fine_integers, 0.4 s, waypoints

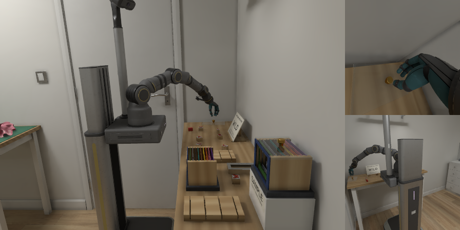R 491 479 870, 0 0 -100, 81 59 0, 17, tips 13 24 104, 20 54 105, 6 54 106. Base. Camera 345 -1190 1296, -9 97 -24, 100 8 -5
49078,47920,87022,14278,27981,-59,1713,1312,2450,10411,2032,5415,10532,563,5431,10557,0,0,0

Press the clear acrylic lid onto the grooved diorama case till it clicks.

48863,48104,86222,14259,28006,-11,2456,1312,1850,10411,2032,6015,10532,563,6030,10557,3,-30,0
